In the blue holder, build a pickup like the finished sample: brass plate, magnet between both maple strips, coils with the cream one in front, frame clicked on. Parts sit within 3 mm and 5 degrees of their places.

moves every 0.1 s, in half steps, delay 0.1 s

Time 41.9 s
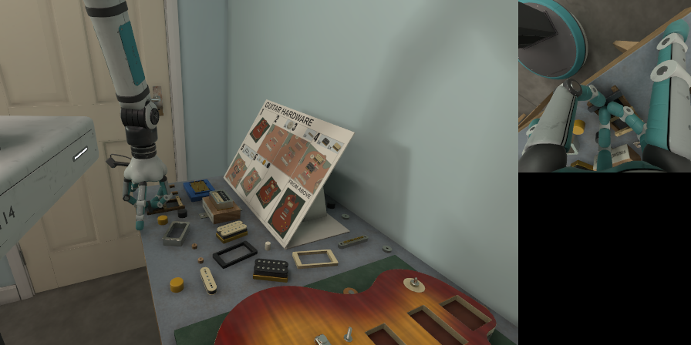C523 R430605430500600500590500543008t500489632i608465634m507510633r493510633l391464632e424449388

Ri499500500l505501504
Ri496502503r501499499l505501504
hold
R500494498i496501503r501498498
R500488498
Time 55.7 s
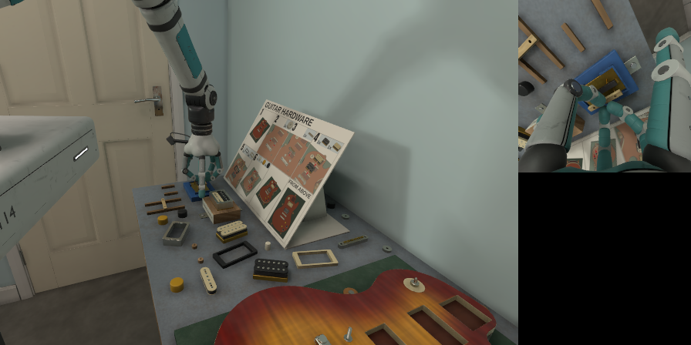C523 R461597460500600500590500544007t500489633i602467638m507509634r493509633l398467638e438461393

R498510496
R498512498
R498510498
R498506498
hold
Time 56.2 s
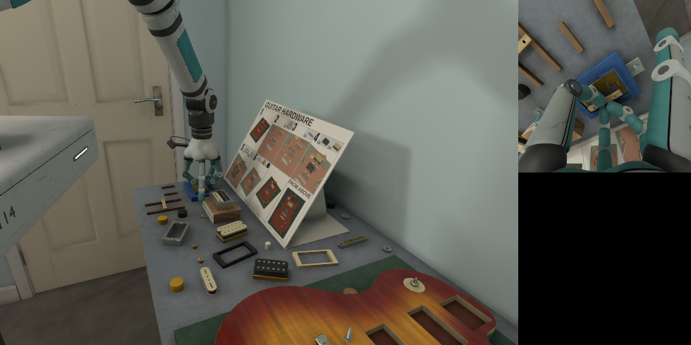C523 R461600460500600499590500544007t500489633i602467638m507509634r493509633l397465637e438463394

hold
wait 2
Rt500501499m499498499r501499499l501501501
Rt500501500m500499500r500499500l501500500
Rt500499500m500501500r500501500l501500500
Rm501501500r499501500l500501500
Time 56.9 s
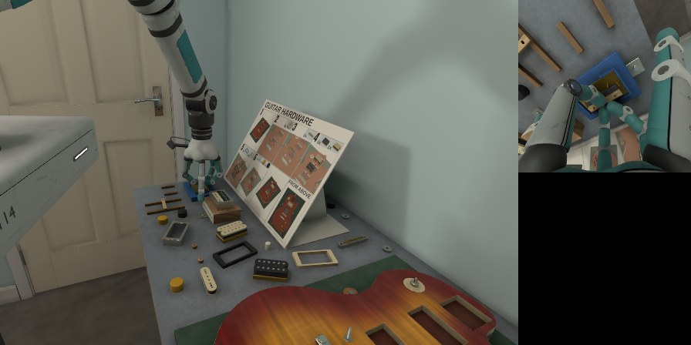C523 R461600460500600500590500544007t500489633i602467638m507509634r493509633l398464637e438463394

Rt500498500m501502500r499502500l501501501
Rt500498500l500501500
Rt500497500m501503500r499502500l501501501
Rm501502500r499502500
Rl501502502
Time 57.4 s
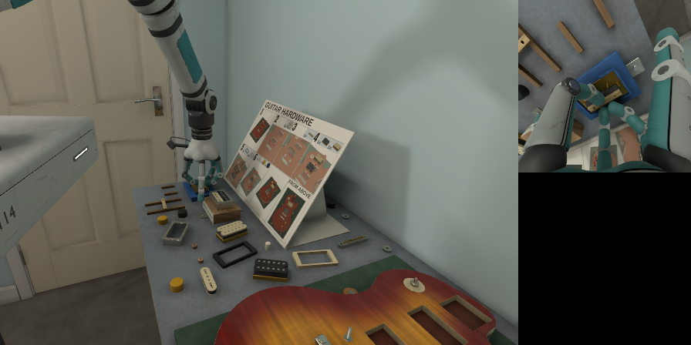C523 R461600460500600500590500544013t500486633i602467638m508512634r491512633l397464637e439463394

hold
Rl501502501
hold
Rl501502501
Rl500502501
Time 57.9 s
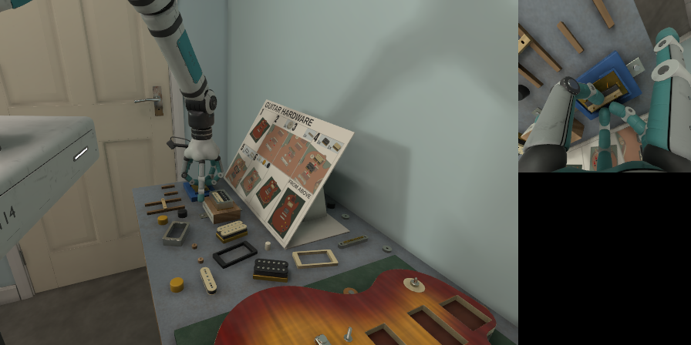C523 R461600460500600500590500544015t500485633i602467638m509513634r491513633l398464637e439463394

hold
R500500498500500504500l500502500
R502500498495500514500
R502500498492500519500
R502502500493500517500
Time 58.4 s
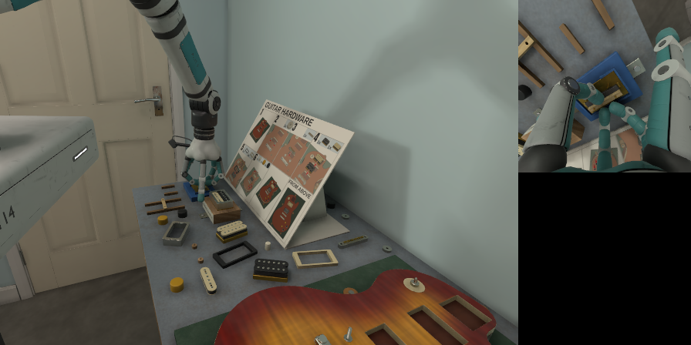C523 R461601460494600497590507543015t500485633i602467638m509513634r491513633l399465639e440464394

R502500500495500514500
hold
hold
Rl496501497
Rt500504500i511496491m497496499r503496499l487499489
Rt500505500m496494499r504495499
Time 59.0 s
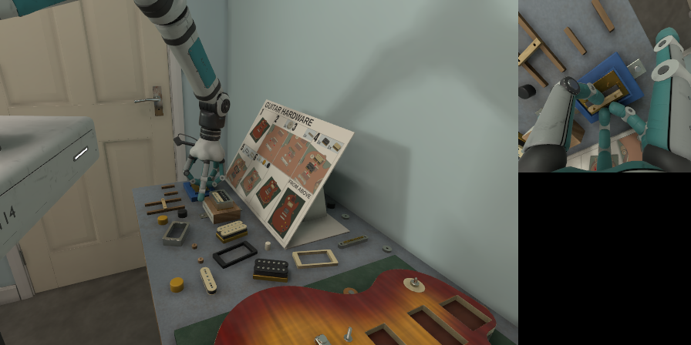C523 R461601460486599494589516542015t500485633i602467638m509513634r491513633l400465639e443468395

R498498498500498500500t500505500i509497492l488498490
Rt500500499m496495499r503495499
Rt500502498i501500499m498498497r501499498l495498495
Rt500503498i499500500m498497497r502498498l498500498
Ri499501501l500501500
